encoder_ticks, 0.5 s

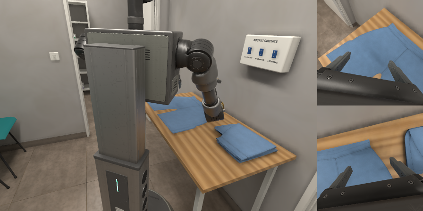R joints 26 17 -15 100 7 -110 52, 576 -345 933, 24 -29 -93, -76 -65 0, 110. L joints 46 -10 -42 74 -3 -89 30, 676 -33 993, 57 2 -82, -21 -96 -16, 110. Torso joints 825. Base. Camera -616 -315 1397, 87 27 -41, 31 -95 3
2340,2239,1873,3187,2132,791,2639,110,2572,1938,1569,2887,2014,1033,2394,110,825,0,0,2048

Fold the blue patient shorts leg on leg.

2338,2239,1874,3186,2133,794,2639,110,2595,1984,1267,2986,1841,1300,2659,110,826,0,0,2048
